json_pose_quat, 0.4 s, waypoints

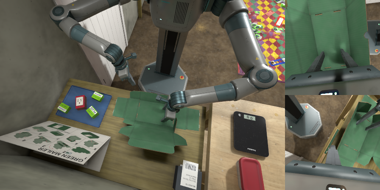R 495 -126 99, 2 31 -95, 89 43 15, 0. L 605 112 16, 2 -16 -99, -99 -14 0, 70. Base. Camera 897 98 896, -39 -16 -91, -32 95 -3
{"right": {"position": [0.495, -0.126, 0.099], "rotation": [0.076, -0.517, -0.841, -0.139], "gripper": 0.000}, "left": {"position": [0.605, 0.112, 0.016], "rotation": [0.054, 0.751, -0.655, 0.063], "gripper": 0.070}, "base": [0.000, 0.000, 0.000]}

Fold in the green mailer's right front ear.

{"right": {"position": [0.497, -0.125, 0.067], "rotation": [0.077, -0.513, -0.844, -0.138]}, "left": {"position": [0.602, 0.111, 0.003], "rotation": [0.056, 0.751, -0.654, 0.065]}}
